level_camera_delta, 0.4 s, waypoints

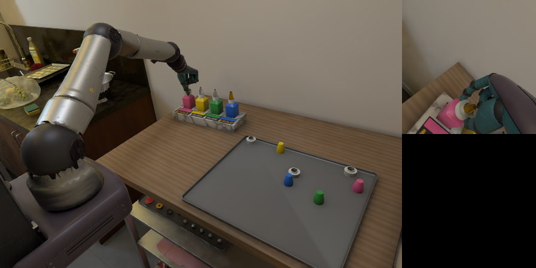R -118 505 1192, 1 100 -1, 42 1 91, 11, tips 3 27 125, 29 63 126, 7 45 69, -10 42 61, -22 41 56. Base. Camera 627, -6 53 85, 99 11 0

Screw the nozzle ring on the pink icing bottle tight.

R500500500500500500491t516510496i489491496m500500499r500500500l500500500 B500500500
